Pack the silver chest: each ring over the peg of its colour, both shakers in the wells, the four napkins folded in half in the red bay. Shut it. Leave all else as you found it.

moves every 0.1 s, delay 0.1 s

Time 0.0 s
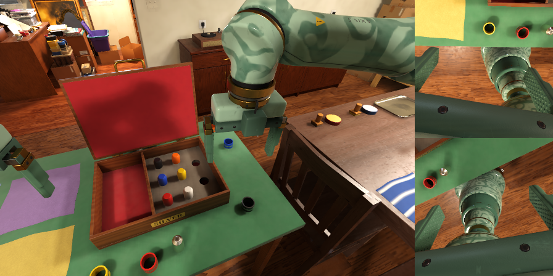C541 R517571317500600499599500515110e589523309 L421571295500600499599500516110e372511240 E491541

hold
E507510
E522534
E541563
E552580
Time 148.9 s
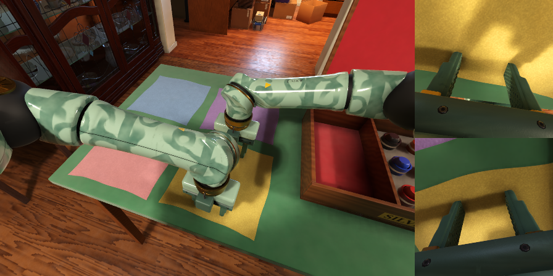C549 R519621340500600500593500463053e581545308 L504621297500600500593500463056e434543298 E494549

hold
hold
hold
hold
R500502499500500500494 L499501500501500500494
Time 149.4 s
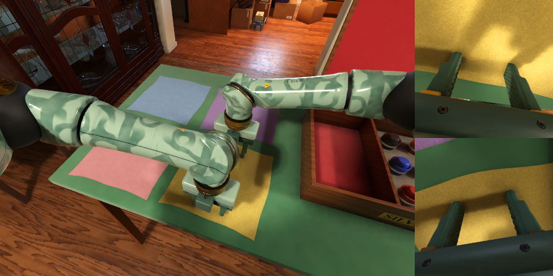C549 R519621340500600500593500463055e581545308 L504621297500600500593500463056e434544298 E494549

hold
hold
hold
R500502499500500500493 L500501500500500501494
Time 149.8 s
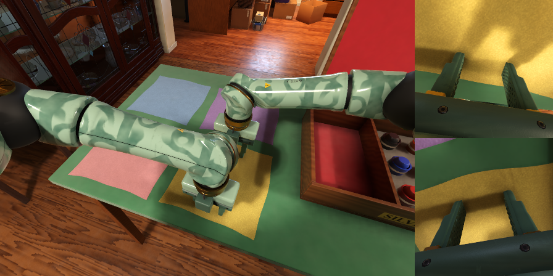C549 R519621340500600500593500463050e581545308 L504621297500600500593500463050e434544298 E494549

hold
L499501500
hold
R500502499500500500493 L499501500500500500494
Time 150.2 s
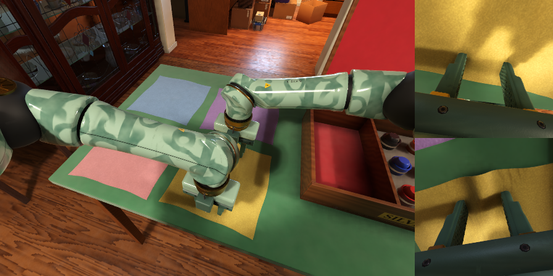C549 R519621340500600500593500463044e581545308 L504621297500600500593500463044e434544299 E494549

hold
L499501500500500500497
hold
R500502500500500500494 L499501500500500501496
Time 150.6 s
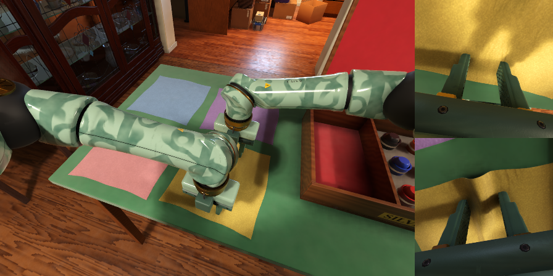C549 R519621340500600500593500463038e581545308 L504621297500600500593499463036e434544298 E494549

hold
hold
hold
R500502500500500500493 L499501500501500500493
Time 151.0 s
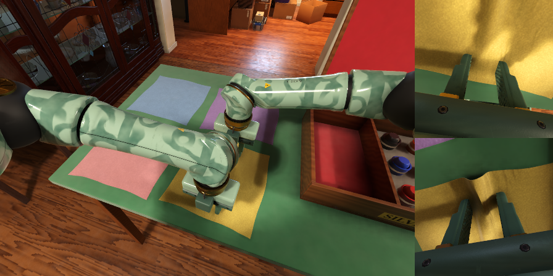C549 R519621340500600500593500463032e581545308 L504621297500600500593500463032e434544299 E494549

hold
hold
hold
R500502500500500500493 L499501500500500501493
hold
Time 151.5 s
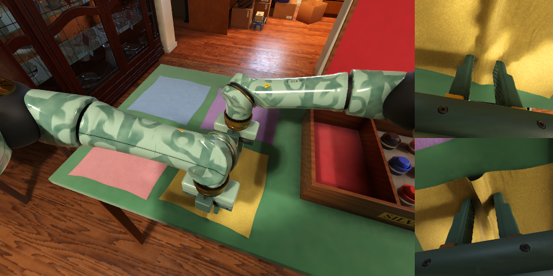C549 R519621340500600500593500463026e581545308 L504621297500600500593500463026e434544299 E494549

hold
hold
R500502499500500500493 L499501500500500500494
hold
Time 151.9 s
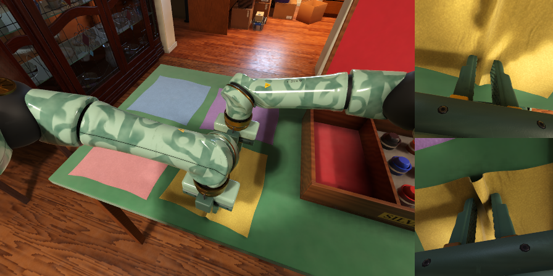C549 R519621340500600500593500463014e581545308 L504621297500600500593500463014e434544299 E494549

hold
hold
R500502500500500500494 L499501500500500501494
hold
R500502500500500500497 L500501500500500500497
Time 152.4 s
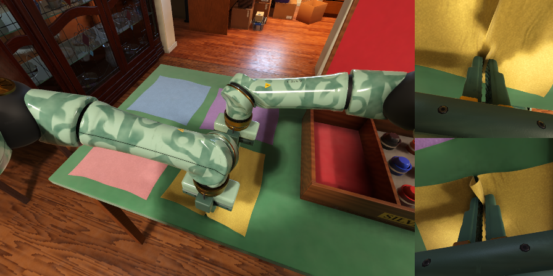C549 R519621340500600500593500463006e581545308 L504621297500600500593500463006e434544299 E494549

hold
hold
hold
R500502500501500500497 L500501500499500500497
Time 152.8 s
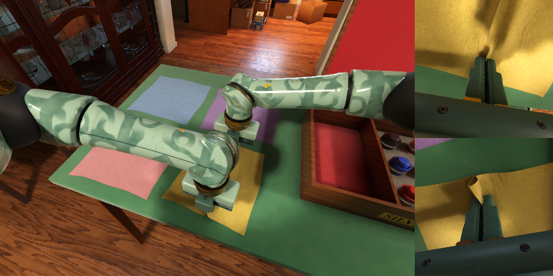C549 R519621340500600499593500463002e581545308 L504621297500600501593500463002e434544299 E494549

hold
R500502500500500500500 L499501500500499500500
hold
hold
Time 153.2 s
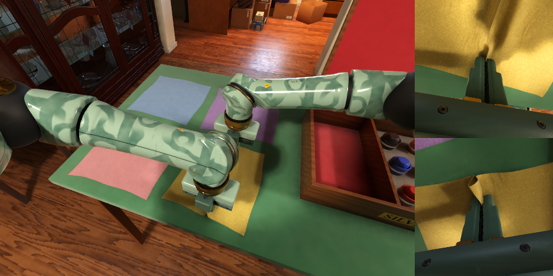C549 R519621340500600500593500463002e581545308 L504621297500600500593500463002e434544299 E494549

hold
R500498500 L500497499
R500493500 L500492499
R500486500 L500486500
R500480499 L500481499
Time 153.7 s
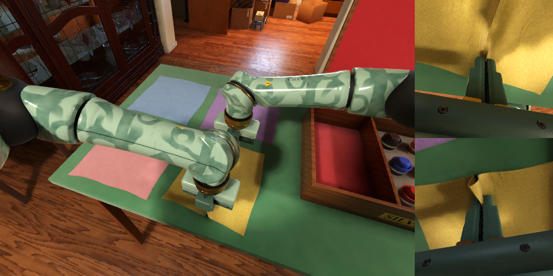C549 R519619340500600500593500463002e582544308 L504619297500600500593500464002e434542298 E494549

R500476499 L500476499
R499472500 L501472499
R499470500 L501470500
R499470500 L501470499
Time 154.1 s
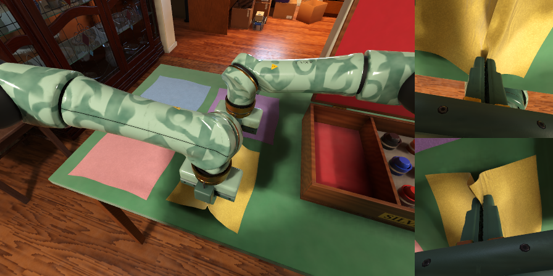C549 R519608340500600500593500463002e583539308 L504608297500600500593500463002e433535298 E494549

R499470500 L501470499
R499470500 L501470499
R499470500500499500500 L501470499500499500500
R499470500500498500500 L501471499
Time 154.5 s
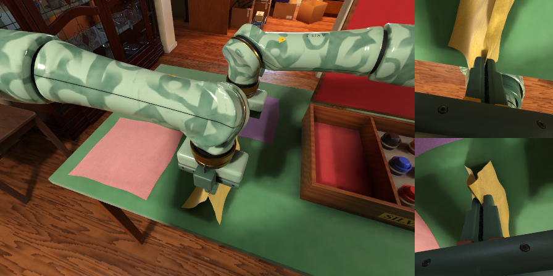C549 R519595340500600500593500463002e583531307 L504595297500600500593500464002e433525297 E494549

R499470500500498499500 L502471499500498501500e501482496
R499470500 L502470500
R499470500500498500500 L502470499499498500500
R499471500 L501471499
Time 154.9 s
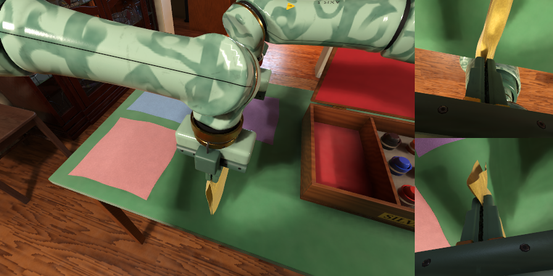C549 R519583340500600500594500466002e583523306 L505583297499600500594501466002e433517295 E494549

R499475500500499500500 L501474499500499500500
R499479500 L501479500
R499484499 L501484499500499500500
R499489499 L500489499
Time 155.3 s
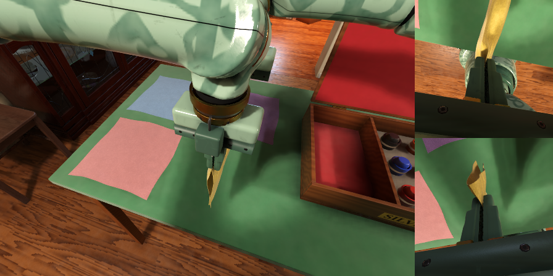C549 R518572341500600500595500467002e582517305 L505572297500600500594500467002e433509293 E494549

R500494500500499500500 L500494500
L500498500
hold
hold
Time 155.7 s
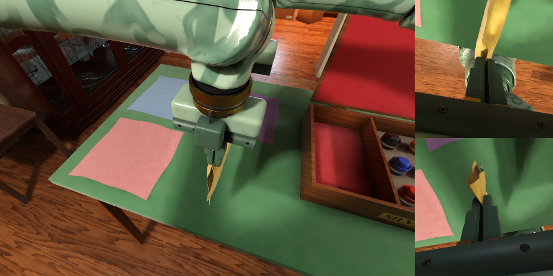C549 R518570340500600500595500468002e581515305 L505570296499600500595500468002e433507292 E494549

hold
B500499500
B501493500
B503482500
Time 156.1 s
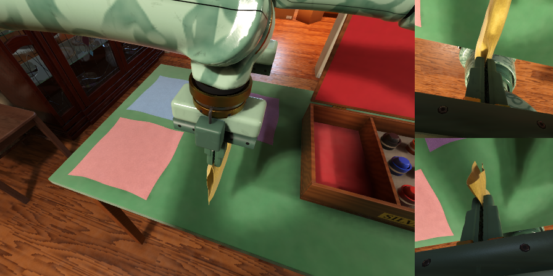C549 R518570341500600500595500468002e581515305 L505570296500600500595500468002e433507292 E494549

B504470500
B505460500
B506452500
B507445500
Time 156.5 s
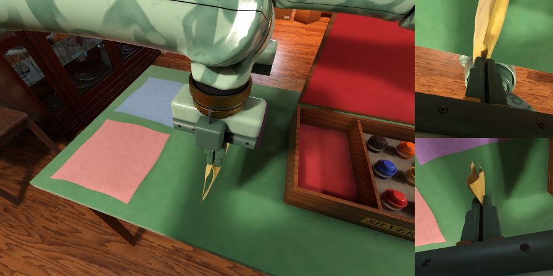C549 R518570341500600500595500468002e579515304 L505570296500600500595500468002e430507291 E494549

B508440500
B509438500
B509437500
B508439500
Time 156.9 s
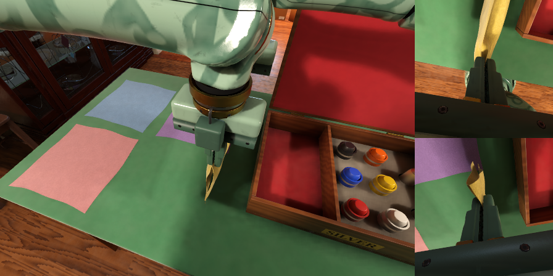C549 R518570341500600500595500468002e578515304 L505570296499600500595500468002e429507291 E494549

B507442500
B507448500
B506456500
B505465500
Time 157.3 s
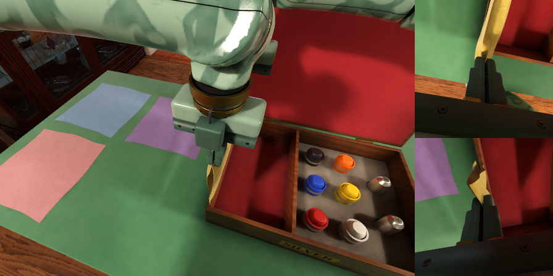C549 R518570341500600500595500468002e578516304 L505570296499600500595501468002e430507291 E494549

B503475500
B502487500
hold
hold
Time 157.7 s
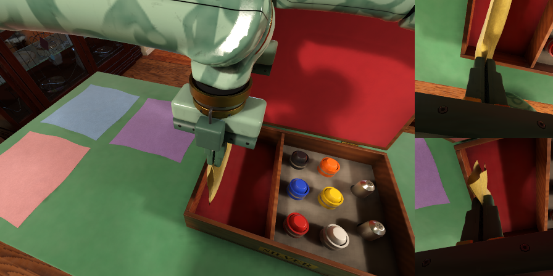C549 R518570341500600500595500468002e581516305 L505570296499600500595501468002e432507292 E494549

hold
hold
hold
hold
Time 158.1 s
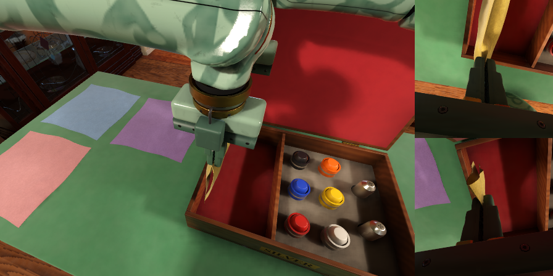C549 R518570341500600500595500468002e581515305 L505570296499600500595500468002e433507292 E494549

hold
hold
R500502500 L500503500
R499506500 L499506500
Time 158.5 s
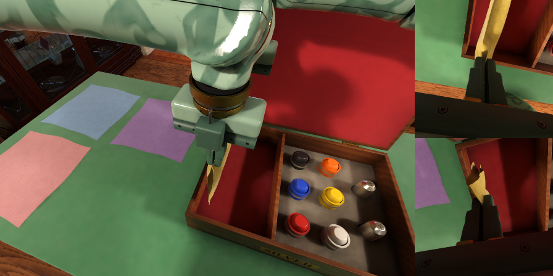C549 R518570341500600500595500468002e581516305 L505570296500600500595500468002e433507292 E494549

R498510500 L497510500
R497513501 L497513501
R496517501 L496517501
R496520501 L496520501
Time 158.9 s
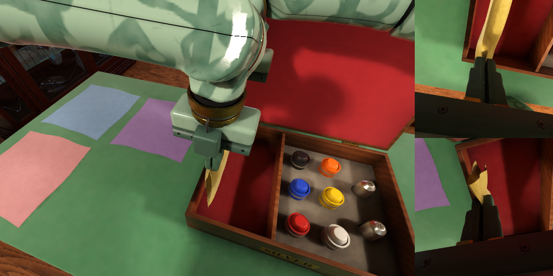C549 R517575341500600500595500468002e581518306 L504575297499600500595500468002e432510293 E494549

R496521501 L496521502
R496521502 L496522501
R497522501 L497521501
R499522500 L499521500
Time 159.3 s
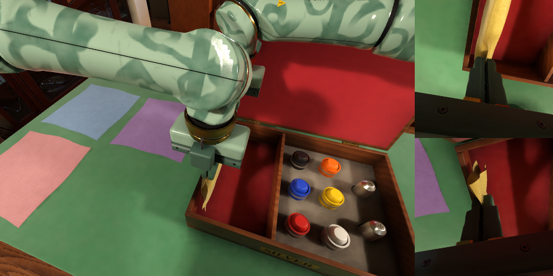C549 R515585342500600500595500468002e579523307 L503585298499600500595500468002e431516295 E494549

R503520498 L503521498
R508519497 L507520497
R512517495 L512517496
R515515494 L515515495
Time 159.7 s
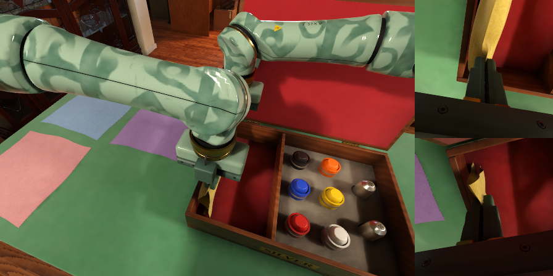C549 R517594341500600500595500468002e580528308 L505594297499600500595500468002e433522297 E494549

R516514494500500501500 L516514494
R515514494 L516514494501500501500
R515515494501500502500 L515515494501500502500e520512502
R515515494501500502500 L515515495501500502500
